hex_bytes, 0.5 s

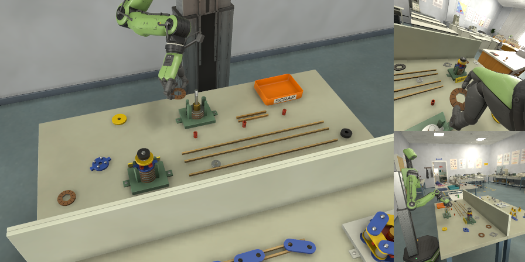R -70 799 941, 21 96 -16, -51 -3 -86, 30, tips 17 17 107, 16 79 108, 7 44 64, -10 43 57. Base. Camera 1749, -1 72 69, 100 1 0

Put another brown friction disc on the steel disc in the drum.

81E57E7EB8C58C06DAD7D7F77F5812800800800800800800800800800800800800
